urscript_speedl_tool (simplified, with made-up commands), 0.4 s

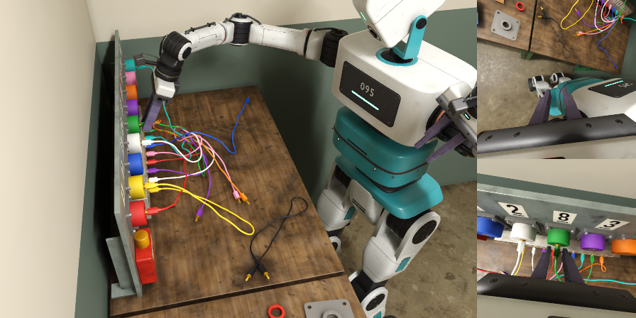R -271 746 1026, -42 90 -9, -21 0 98, 28. L 421 614 742, -23 91 34, -48 -41 77, 28. Base. Camera 953, 0 65 76, 100 0 0

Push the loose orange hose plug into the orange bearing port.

right: speedl(in_tool([-0.004, 0.000, -0.043, 0.00, 0.00, -0.01]), a=5)
right: rq_move(198)
left: speedl(in_tool([0.000, 0.000, 0.000, 0.00, 0.00, 0.00]), a=5)
left: rq_move(198)
set_base([0.000, 0.000, 0.000])
